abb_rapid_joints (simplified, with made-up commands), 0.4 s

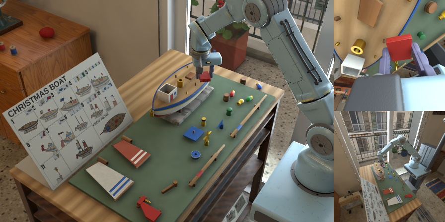R joints 13 41 -6 92 -9 55 12, 592 -160 165, 0 0 -100, -74 -67 0, 39. Torso joints 574. Base. Camera -31 942 1054, 44 -62 -65, -82 -57 0
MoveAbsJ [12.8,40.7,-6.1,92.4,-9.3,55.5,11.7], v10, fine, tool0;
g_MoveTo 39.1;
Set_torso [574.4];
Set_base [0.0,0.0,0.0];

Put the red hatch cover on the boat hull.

MoveAbsJ [9.8,47.9,-13.6,77.5,-5.4,65.9,31.2], v150, fine, tool0;
g_MoveTo 28.0;
Set_base [-0.1,0.3,0.0];
